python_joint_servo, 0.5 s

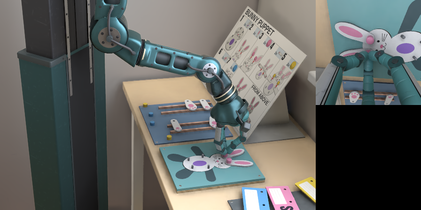R joints -35 -13 88 -18 -37 -153, 310 137 39, 0 0 -100, -95 -32 0, 0, tips 0 -8 153, 7 4 154, -6 4 152. Torso joints 835. Base. Camera 722 -1007 831, -42 77 -48, 87 49 3
arm.servo_j([-0.610, -0.231, 1.530, -0.308, -0.643, -2.669])
arm.gripper.move(0.000)
arm.move_thumb(0.000, -0.008, 0.153)
arm.move_index(0.007, 0.004, 0.154)
arm.move_middle(-0.006, 0.004, 0.152)
torso.move(0.835)
base.move(0.000, 0.000, 0.000)

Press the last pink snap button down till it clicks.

arm.servo_j([-0.612, -0.231, 1.523, -0.314, -0.639, -2.662])
arm.move_thumb(0.000, -0.010, 0.151)
arm.move_index(0.006, 0.003, 0.151)
arm.move_middle(-0.007, 0.004, 0.151)
